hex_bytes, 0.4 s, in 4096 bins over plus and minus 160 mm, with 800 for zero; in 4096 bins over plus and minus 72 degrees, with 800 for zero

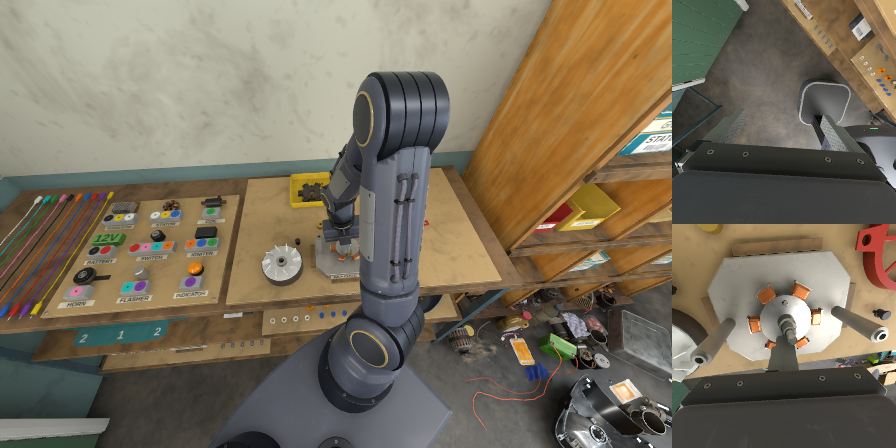R 32 647 409, 11 99 -6, 99 -11 10, 0. L -563 414 -113, 0 100 0, 73 0 68, 110. Base. Head -43 52. Camera 739, 0 79 61, 100 0 0

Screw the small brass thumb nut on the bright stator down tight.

73B8968289508757F6FFF7FD8117F98008008000008047FF801800800
